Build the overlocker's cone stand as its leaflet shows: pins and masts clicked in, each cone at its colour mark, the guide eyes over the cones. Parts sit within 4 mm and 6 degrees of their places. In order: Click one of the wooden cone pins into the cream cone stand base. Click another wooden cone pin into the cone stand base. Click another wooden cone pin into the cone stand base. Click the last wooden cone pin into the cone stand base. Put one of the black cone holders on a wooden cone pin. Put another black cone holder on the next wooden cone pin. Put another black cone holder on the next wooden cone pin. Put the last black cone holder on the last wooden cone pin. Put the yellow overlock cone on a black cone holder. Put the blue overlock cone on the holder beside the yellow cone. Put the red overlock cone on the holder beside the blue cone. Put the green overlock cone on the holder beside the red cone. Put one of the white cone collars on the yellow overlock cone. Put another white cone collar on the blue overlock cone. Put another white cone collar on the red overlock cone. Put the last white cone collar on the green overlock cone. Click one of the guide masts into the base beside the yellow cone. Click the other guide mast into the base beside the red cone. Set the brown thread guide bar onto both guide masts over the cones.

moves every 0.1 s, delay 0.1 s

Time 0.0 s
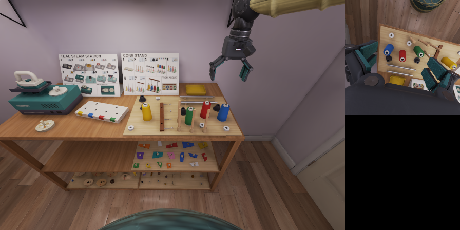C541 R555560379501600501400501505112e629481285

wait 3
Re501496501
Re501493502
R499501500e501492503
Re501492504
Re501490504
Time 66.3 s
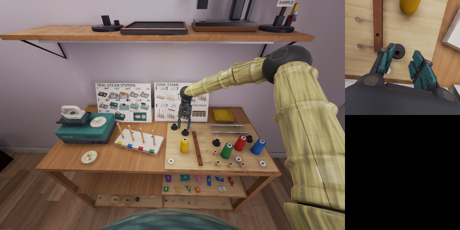C541 R518663411497597476401500511047e586537352

R505503504
hold
R500500500
hold
R500502500500499500500
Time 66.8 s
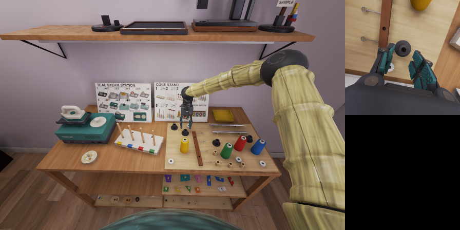C541 R521665414499597475400500505047e586540352

R500510500e500508502
R500519500e499514504
R500523500e498516505
R500520500e497513504
R499511500e498507502
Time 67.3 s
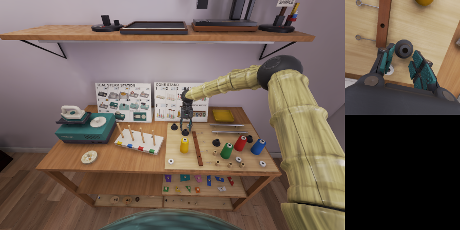C541 R521673414499597475400500504047e586545354

hold
hold
R500500500501500500474
hold
hold
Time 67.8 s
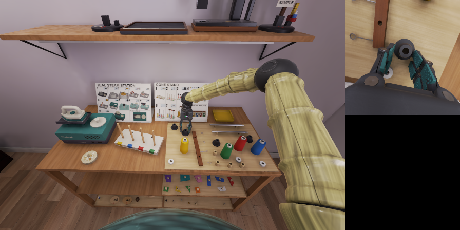C541 R521676414499597476400500504042e585547354

hold
hold
hold
R500489499
R498477499500501500500
R490465498499504500500e500479494
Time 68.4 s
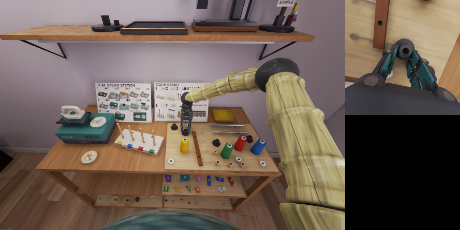C541 R521674414499597476400500504033e586545354

R480459496499506500500e496476494
R470461495500507500500e488476496
R461467494500508500500e481480498
R455474493499508500500e476486500
R453478493499509500500e474487500
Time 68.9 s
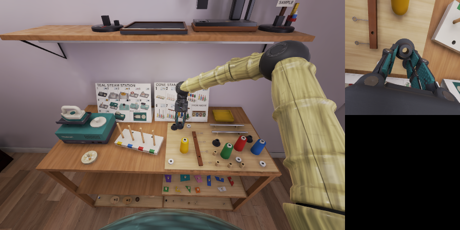C541 R508654412496597477401500516033e581533351

R452481493500510500500e472488500
R450482492500510501500e471490500
R450484491500510501500e470490499
R451484492500510500500e470492499
R451485493500510500500e469494499
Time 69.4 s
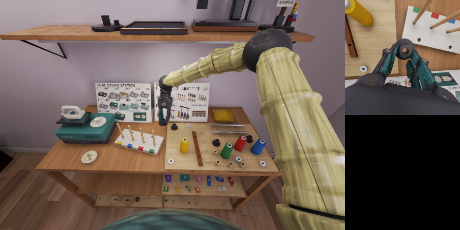C541 R481644407492597477406500534033e565526351

R450485493501510501500e468493498
R450485492501509501500e468492496
R450485492500509500500e466495496
R450486492500509500500e466496495
R450487492500508501500e466497495
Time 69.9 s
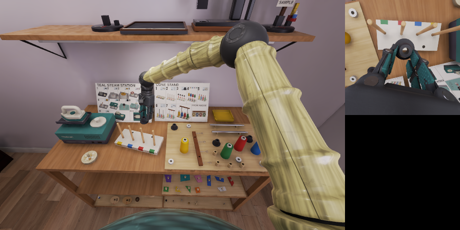C541 R453635402488597479414500551033e546523350

R454490493501507501500e468499495
R460493494501506501500e472501495
R471498495500504501500e479503497
R482500497500503500500e486503499
R491502498e493503500
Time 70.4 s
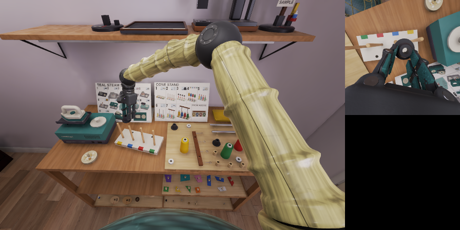C541 R430631398485597481421500561033e529522347

R495503499e496503500
R497503499
R499502500
R500501500
hold
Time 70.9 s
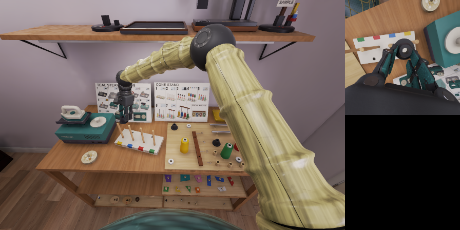C541 R427632398485597481421500562033e527524347

hold
R492500499500501500500
R483501498
R478502498
R479502499
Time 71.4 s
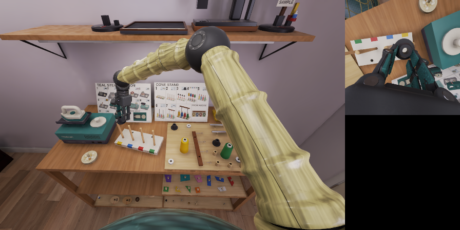C541 R422633397485597481422500563033e523525346

R485504499
R490505499
R495507500
R499510500
R500515500
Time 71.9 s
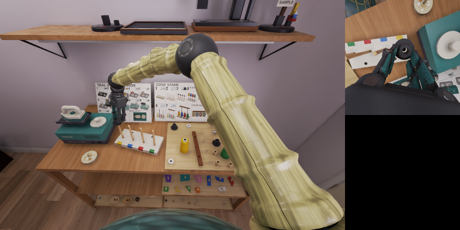C541 R416636397485597481422500563033e517529346

R501520500e499513505
R501528500e499517506
R501536500e496521506
R500540500e494524506
R500540499e495525506
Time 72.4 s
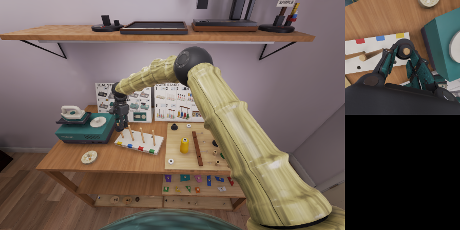C541 R416651397485597481422500563033e515537348

R501538500501500500500e501530509
R501535500e504531509
R501527500e501523506
R500518500500500500515
R500508499
